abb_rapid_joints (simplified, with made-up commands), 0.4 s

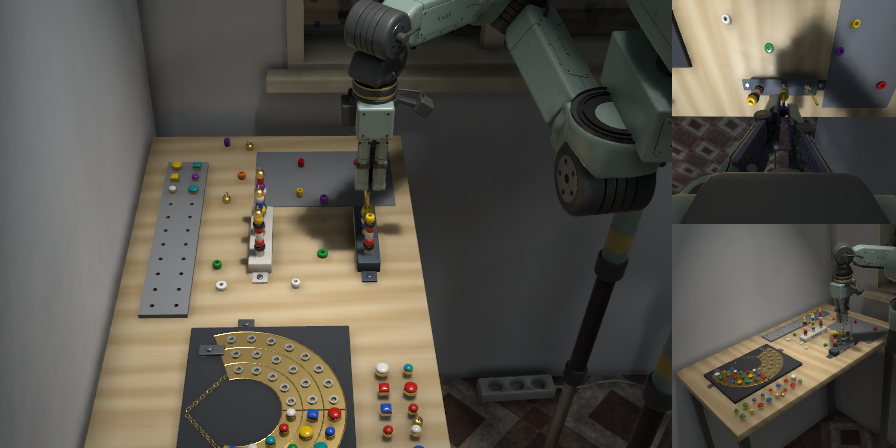R joints 83 105 -65 127 -63 100 -129, 550 -85 937, 0 1 -100, 0 -100 -1, 8. Torso joints 582. Camera 652 953 1731, -4 -76 -65, -100 3 2
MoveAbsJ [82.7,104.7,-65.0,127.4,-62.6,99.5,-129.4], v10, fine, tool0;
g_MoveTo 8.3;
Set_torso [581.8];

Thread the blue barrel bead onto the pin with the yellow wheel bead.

MoveAbsJ [82.4,103.9,-66.7,128.5,-64.5,98.8,-129.4], v40, fine, tool0;
g_MoveTo 0.2;
